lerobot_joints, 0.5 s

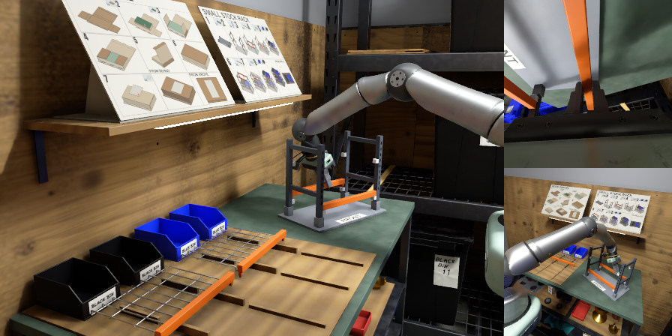R joints 27 64 14 59 -47 69 -63, 630 -342 929, -22 -46 -86, 90 -43 0, 13. Torso joints 595. Base. Camera 176 1080 1319, 45 -86 -22, -89 -46 0
{"j1.pos": 27.5, "j2.pos": 64.2, "j3.pos": 14.4, "j4.pos": 58.8, "j5.pos": -47.1, "j6.pos": 69.0, "j7.pos": -63.4, "grip.pos": 12, "t1.pos": 595.2, "forward.pos": 0.0, "left.pos": 0.0, "turn_left.pos": 0.0}

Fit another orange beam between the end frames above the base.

{"j1.pos": 27.2, "j2.pos": 65.4, "j3.pos": 14.0, "j4.pos": 58.5, "j5.pos": -47.2, "j6.pos": 68.1, "j7.pos": -62.8, "grip.pos": 0, "t1.pos": 595.3, "forward.pos": 0.0, "left.pos": 0.0, "turn_left.pos": 0.0}
